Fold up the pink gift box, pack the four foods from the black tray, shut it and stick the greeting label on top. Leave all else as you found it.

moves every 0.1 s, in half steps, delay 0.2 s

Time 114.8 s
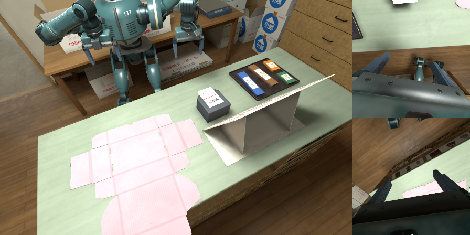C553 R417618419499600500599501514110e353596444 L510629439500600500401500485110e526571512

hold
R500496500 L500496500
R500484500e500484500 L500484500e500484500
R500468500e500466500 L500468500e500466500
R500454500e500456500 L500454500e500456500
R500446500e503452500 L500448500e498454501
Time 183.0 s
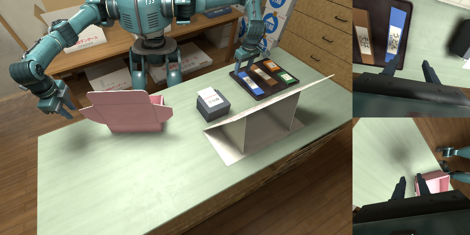C553 R393630354501599510502490599030e386586422 L581651430499600500409500459060e586590507

L580522540
L577526540
L574526539
L576524538e497506512
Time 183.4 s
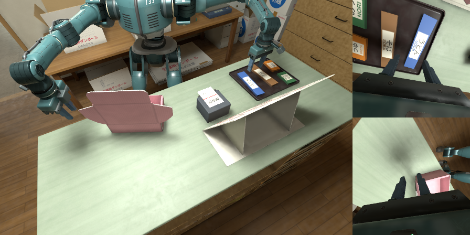C553 R393630354500600510501490600030e385586422 L602656441500600500410500456060e585589513

L549518526
L519508508
hold
hold
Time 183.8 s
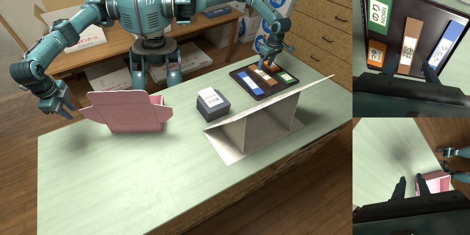C553 R393630354500600509501491600030e385586422 L613659446500600500410500456060e585590515

hold
hold
L502534503500502500500
L508566507500504500500
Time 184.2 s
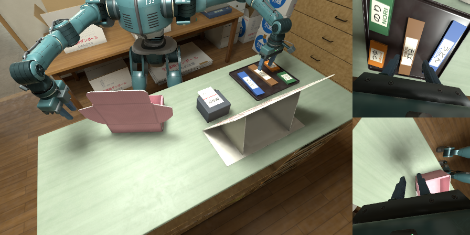C553 R393630354500600510501490600030e385586422 L613659446500600500410500456060e585590515

L509566506
L504546502
L500524500
hold
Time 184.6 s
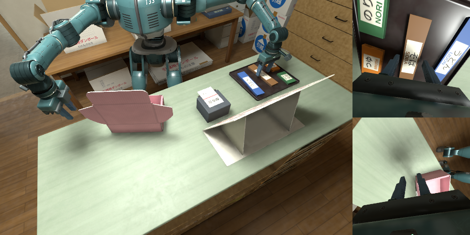C553 R393630354500600510501490600030e385586422 L614672447500600500409500458060e585590512

hold
L500500500500500500480
hold
hold
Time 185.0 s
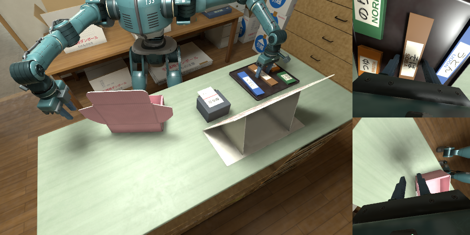C553 R393630354500600510501490600030e385586422 L614673447500600500409500458053e585590511

hold
hold
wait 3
L500460500
L500422500
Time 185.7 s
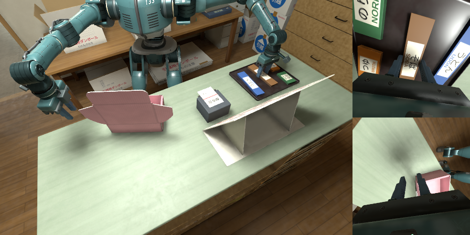C553 R393630354500600510501490600030e385586422 L614673447500600500409500458044e585590511

L498408501e492498526
L496412498500502500500
L480422487500510500500
L459434476500522500500
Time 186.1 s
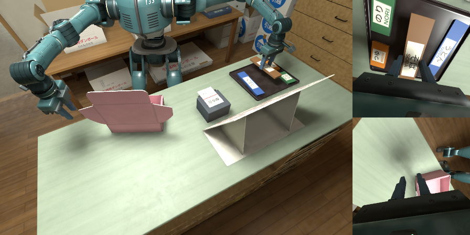C553 R393630354500600510501490600030e385586422 L613653446500600500409500459044e584589516

L434460462500536500500
L415488449501548502500
L407500442501552502500
L405502443500552500500
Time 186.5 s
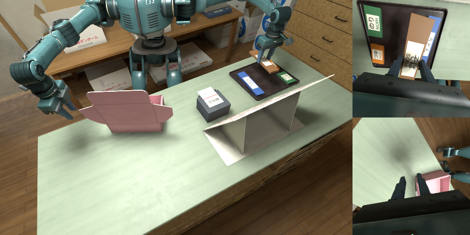C553 R393630354500600510501490600030e385586422 L597646437500600500401500487044e585589513

L405502443500552500500e512512449
L407502442498552501500e510516440
L407500442498550501500
L405500443500550500500
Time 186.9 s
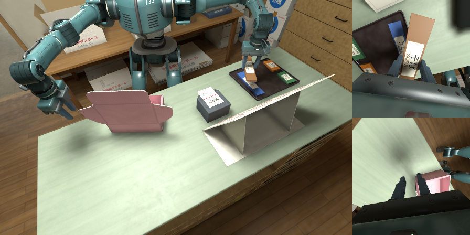C553 R393630354500600509501491600030e385586422 L579646426500600500403500522044e587591502

L407502445500552500500
L407502445501552502500
L408500444501550502500
L407500442498552501500
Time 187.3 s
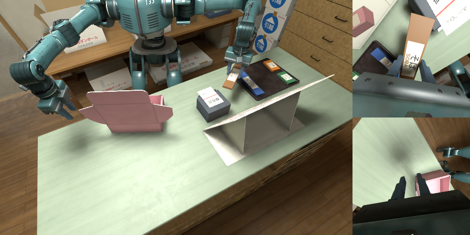C553 R393630354500600509501491600030e385586422 L558646414500600501419500558044e587593484

L407502442498552501500
L408502444500552500500e468506404
L407500445500550500500
L405500443498550501500
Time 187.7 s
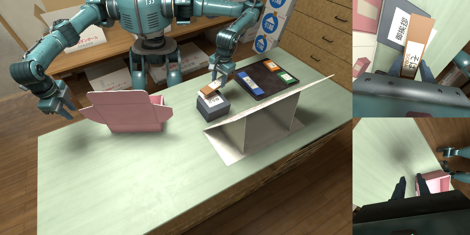C553 R393630354500600509501491600030e385586422 L537647402500600501448499585044e582596463

L405502443498552501500
L407500445498550501500
L404500452497544500500e435502423
L399500458496536501500e433498430
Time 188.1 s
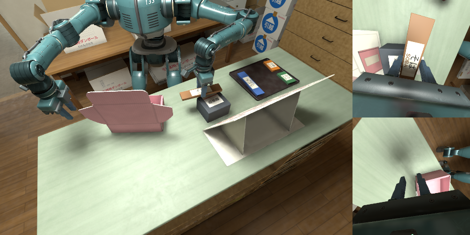C553 R393630353500600509501490600030e385586422 L516647390500600501484499599044e570598443

L396498468493520500500e436496441
L394498475490506500500
L392498479490500500500
L392498483491498502500
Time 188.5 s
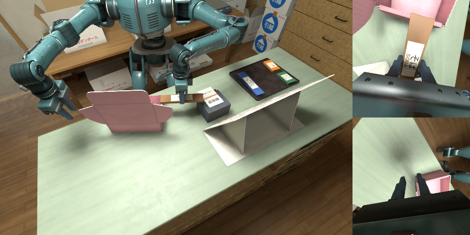C553 R393630354500600510501490600030e385586422 L493647383500600496502504600044e554597429

L391498484491500502500
L392498483490500500500
L392496483490500500500e408492467
L392498483491500502500e408492474
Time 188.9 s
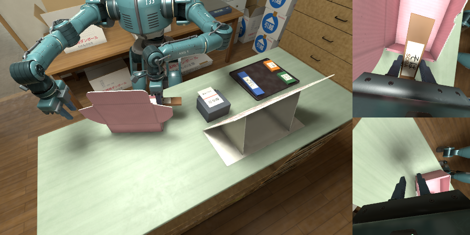C553 R393630354500600509501490600030e386586422 L469647379500599490501510599044e536598420

L401512481491500502500e414500482
L417534479493500500500
L449558478
L482576479
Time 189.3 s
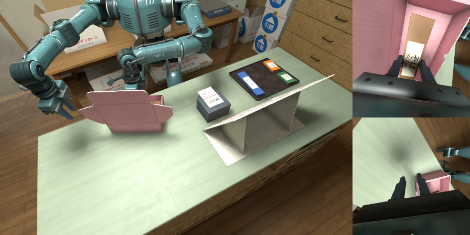C553 R393630354500600510501490600030e386586422 L447650375500599484501516599044e517598415

R500500500 L500580480498500501500
L502572486
L502556493
L502542499
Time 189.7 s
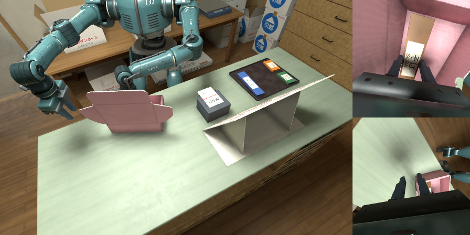C553 R393630353500600509501491600030e386586422 L445666371500599483501517599044e512606416

L500522500
L500506500
hold
hold
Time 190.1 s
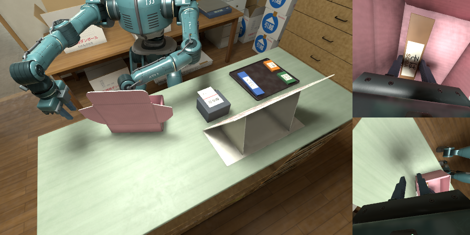C553 R393630354500600510501490600030e386586422 L445672371499599483501517599044e511609416

L502500499500500500514
L502500499500500500510
hold
hold
L500494503
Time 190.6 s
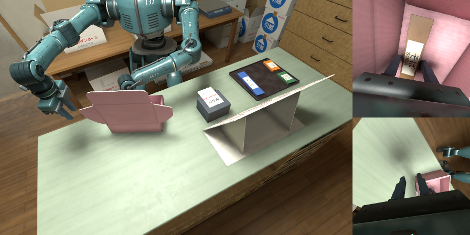C553 R393630354500600510501490600030e386586422 L445672371499599483501517599054e511609416

L500456510e509472496
L500414520e517450492
L505398524
L516406525502500499500
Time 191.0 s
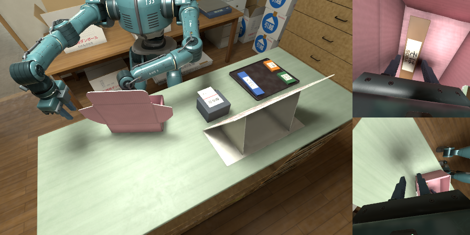C553 R393630354500600510501490600030e385586422 L445659374499598482501518598054e514604416

L552436523507500500500
L587470523513500500500
L604492519514500499500
L606500521514500499500
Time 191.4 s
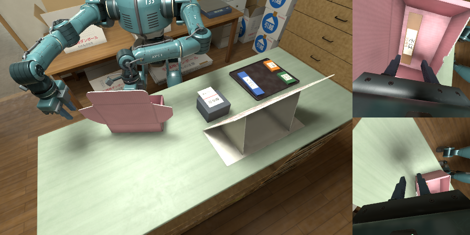C553 R393630354500600510501490600030e385586422 L459647379500599488501512599054e525598416

L606500521513500500500e588500531
L607502523513498500500e585498537
L604502529512486499500e581498542
L601504535509472498500e581498549
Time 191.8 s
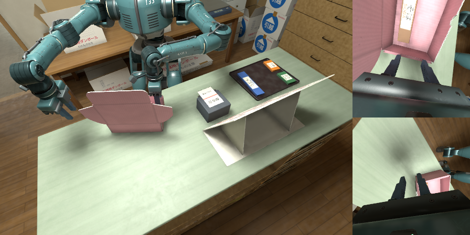C553 R393630354500600510501490600030e385586422 L479647382499600496501504600054e545598423

L598504541504456499500
L596502548503442500504
L594502552502438499500
L594504552502436499500
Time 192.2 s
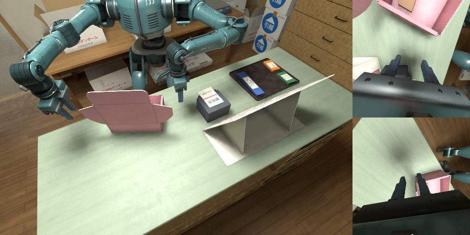C553 R393630354500600510501490600030e386586422 L501648391500600500469500595058e563598436

L592504553502436499500
L592504553502436499500
L591502552500438500500
L591502552500438500503
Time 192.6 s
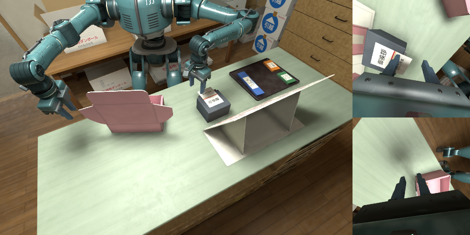C553 R393630354500600510501490600030e386586422 L525649404500600500424500565058e578598454

L592504553502436499500
L592504553502438499500
L594504552500438500496
L594504552500438500497
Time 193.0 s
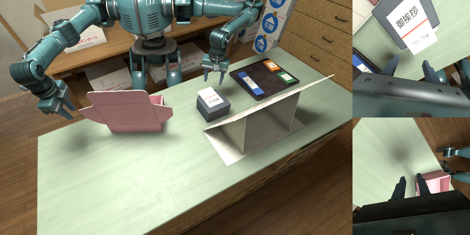C553 R393630354500600510501490600030e386586422 L543650414500600500404500528061e586595476

L592504553503436500500
L591506552503438500500
L589512549500454500500
L583518548499468498500e491488569
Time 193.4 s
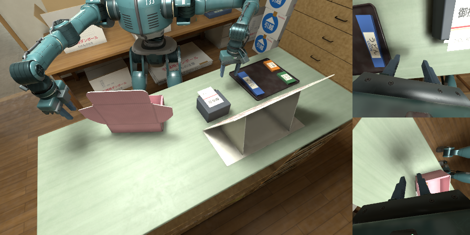C553 R393630354500600510501490600030e386586422 L563651426500600500402500480058e588590497

L578522544499484498500e490494557
L573526541500496500500e491494544
L573528541
L568526537
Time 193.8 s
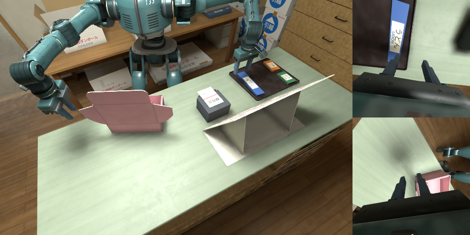C553 R393630354500600510501490600030e385586422 L581655435500600500406500466058e586588510

L541516524
hold
L500500500
hold
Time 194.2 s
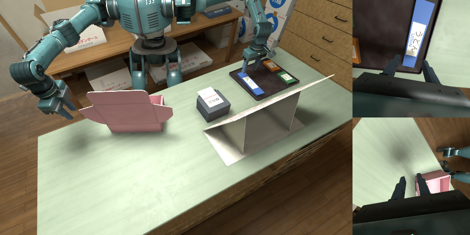C553 R393630354500600510501490600030e385586422 L590659441499600500406500466058e585587514

L500506497
L500536493500502500500
L499564488500504500500
L501564492
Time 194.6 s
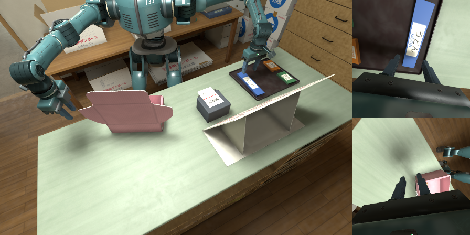C553 R393630354500600509501491600030e385586422 L590662440500600500406500467058e585587513

L502546496
L500524500
hold
hold
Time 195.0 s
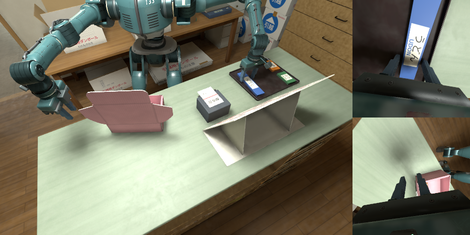C553 R393630354500600509501491600030e385586422 L590673439499600500405500468058e586588508

L500498500499500498482
hold
L500500500500500500500
hold
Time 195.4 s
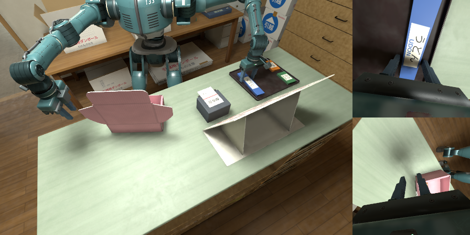C553 R393630354500600510501490600030e385586422 L590673439500600500405500468050e586588508

hold
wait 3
L500464500
L499426498e495504524
L497412500
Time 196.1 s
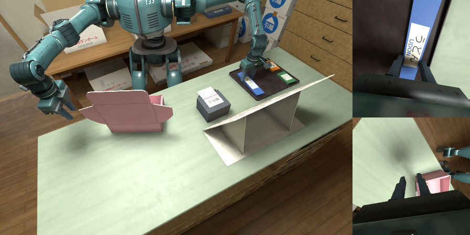C553 R393630353500600510501490600030e385586422 L591667439500600500405500468044e586587509

L497414500500502500500
L484420489501510502500
L469430476500522500500
L446460458500542500500
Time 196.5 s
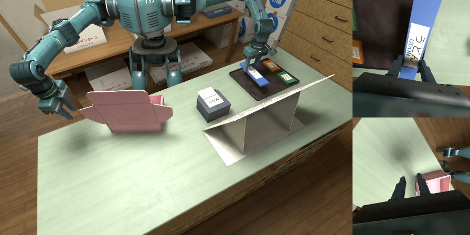C553 R393630354500600510501490600030e385586422 L588649437500600500404500473044e585588513

L425486443500558500500
L415500436500562500500
L414502435500564500500
L416502438500564500500
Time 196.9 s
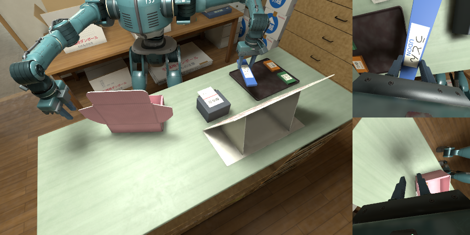C553 R393630353500600510501490600030e385586422 L572646425500600500401500516044e587589501

L415502439500562500500
L415502436498562501500
L417502435498562501500
L416502438498562501500
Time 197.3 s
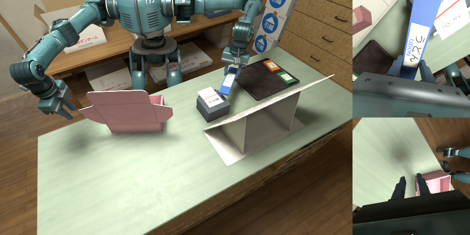C553 R393630354500600509501491600030e385586422 L555646413500600501417500555044e587593481

L415500436498562501500
L415500436500562500500
L416502438500562500500
L413502440498564501500e450508413
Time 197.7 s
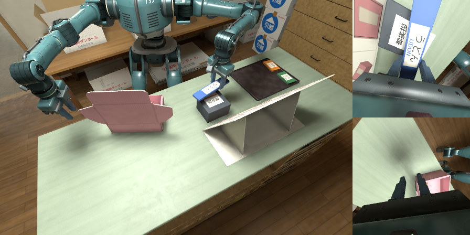C553 R393630354500600509501491600030e385586422 L536647399500600501452499588044e580597460

L411500444498562501500e447502419
L406500455498548501500e445500426
L400500467498532501500e439506431
L397496479498516501500e436506438
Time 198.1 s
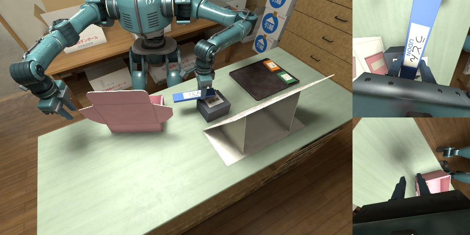C553 R393630353500600510501490600030e386587422 L516647387500600501494499600044e568598441

L396498491e437504445
L394500499e435502449
L394498499e429500451
L396496501e428500457
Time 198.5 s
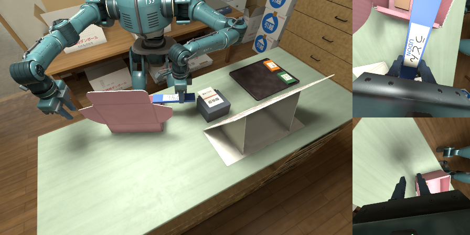C553 R393630353500600510501490600030e385586422 L493647385500600500501500600044e554599429

L396498501500500500500e423498460
L396498501
L396502501
L407518499
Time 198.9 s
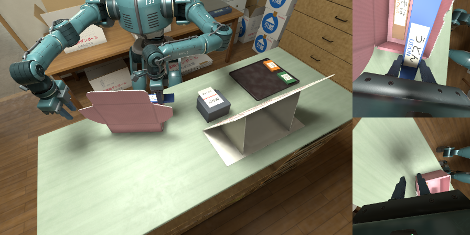C553 R393630353500600510501490600030e385586422 L467646385500600501501499600044e536599420

L427542499
L460566500
L487578500
L500576500
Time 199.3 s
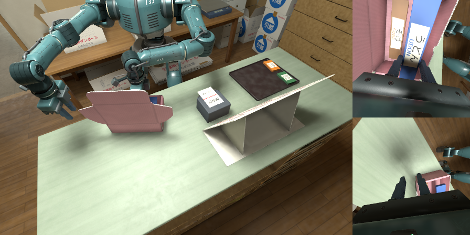C553 R393630354500600509501490600030e385586422 L454655385501600501501499600044e522603416

L503566500
L503554500e501520504
L500540500
L500522500
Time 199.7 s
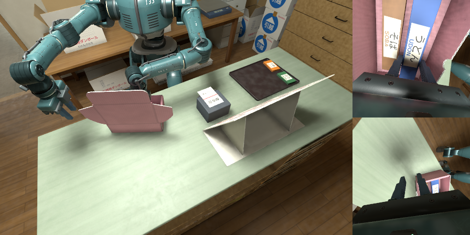C553 R393630354500600509501490600030e385586422 L454670385500600501501499600044e522610418

hold
hold
hold
L500498500500500500514
L500498500500500500510
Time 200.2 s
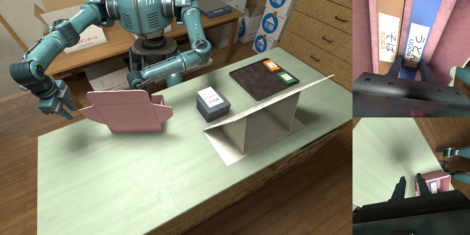C553 R393630354500600510501490600030e385586422 L454673385500600500501500600044e522611418

hold
hold
L499476498
L500430493
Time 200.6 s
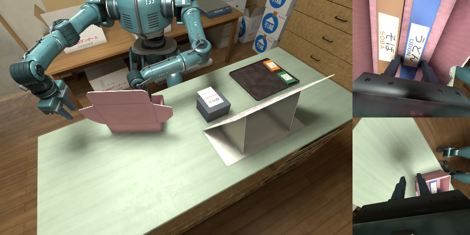C553 R393630354500600510501490600030e385586422 L454673385500600500501500600054e522611418

L503398490
L510394490
L535418494
L573454498e564474512
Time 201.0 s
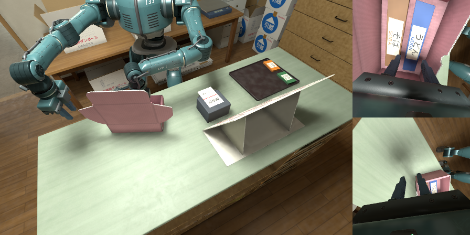C553 R393630354500600510501490600030e385586422 L454657384500600500501500600054e523603416

L601484502e587486523
L610496503
L609500506500496500500
L608502511500490500500
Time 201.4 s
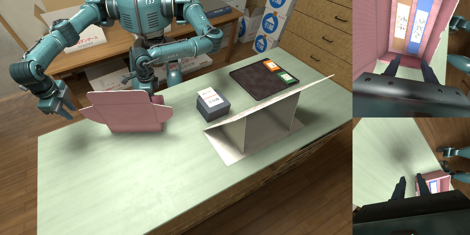C553 R393630354500600510501490600030e385586422 L471648383500600500501500600054e540599421

L607502520500480500500
L606502525502466499500
L604502529502456499504e578496564
L602502533502454499500e574488569
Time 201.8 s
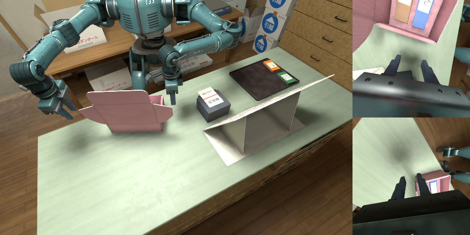C553 R393630354500600510501490600030e385586422 L495648386499600500489500599054e559600432

L604502535502454499500
L604502535502454499500
L604502535500454500500
L604504535500454500500
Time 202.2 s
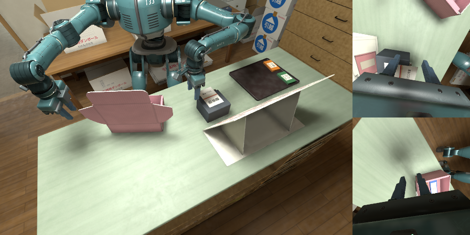C553 R393630354500600510501490600030e386586422 L518648393500600500456500590058e574598448

L604504535502454499500
L604502535502454499503
L604502535500454500500
L602502533500454500497
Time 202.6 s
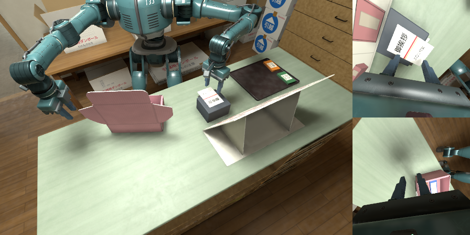C553 R393630354500600510501490600030e386586422 L544649402500600500424500565061e583597467

L604502535500454500497
L604502535502454499500
L604502535502454499500
L602502533500454500500
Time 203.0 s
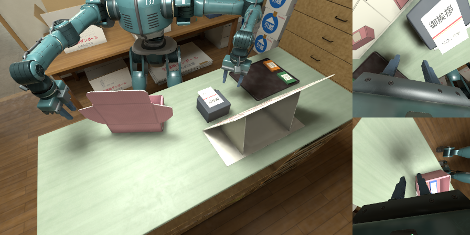C553 R393630354500600510501490600030e386586422 L567649409500600500406500534058e587594482

L604502535500454500500
L602502533500454500500
L605502534499454498505
L605504534500454497500
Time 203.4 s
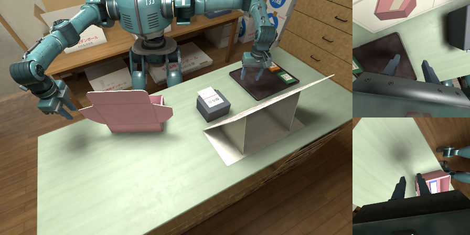C553 R393630354500600509501490600030e386586422 L590650417499600500400499500058e588591492

L601506535502458499500
L597510533500466500497
L592514529499478498500
L586518528
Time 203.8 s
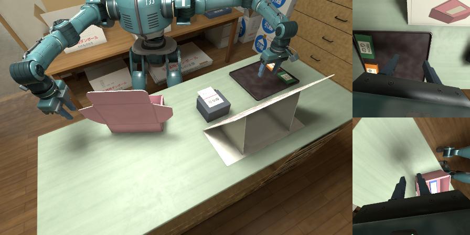C553 R393630354500600509501490600030e386586422 L610651423499600500404500471063e588590495

L583520528
L582522526
L582522526
L582522526
